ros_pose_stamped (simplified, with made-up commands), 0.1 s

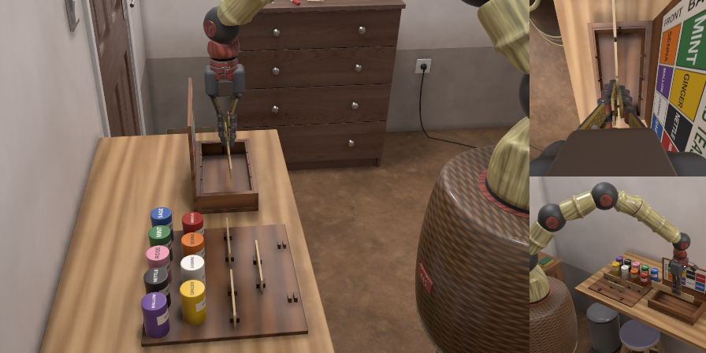R 531 -484 127, -1 4 -100, 100 -3 -1, 3. Base. Camera 623 752 809, -12 -83 -54, -99 15 0
pose: {position: {x: 0.5309, y: -0.4838, z: 0.1271}, orientation: {x: -0.718, y: -0.695, z: -0.013, w: 0.017}}
gripper: {position: 0.0027}
base: {forward: 0.0000, left: 0.0000, turn_left: 0.000}

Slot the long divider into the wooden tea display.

pose: {position: {x: 0.5369, y: -0.5094, z: 0.1104}, orientation: {x: -0.718, y: -0.695, z: -0.012, w: 0.013}}
gripper: {position: 0.0001}
base: {forward: 0.0000, left: -0.0001, turn_left: 0.000}
